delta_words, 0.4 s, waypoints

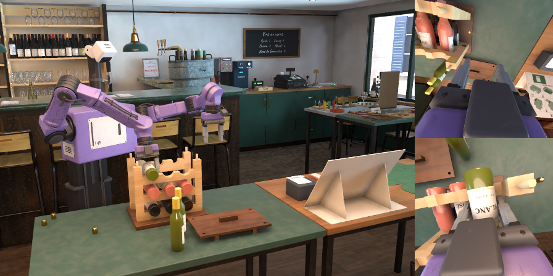R -253 501 1542, 14 93 -35, -93 1 -36, 60. L 19 384 1672, 0 100 0, 93 0 36, 61. Base. Camera 1507, 0 22 98, 100 2 0

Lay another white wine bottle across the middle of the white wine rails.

R left 1 up 72 away 3 tipaway 2 cw 7 tipright 6 L right 0 B500500500
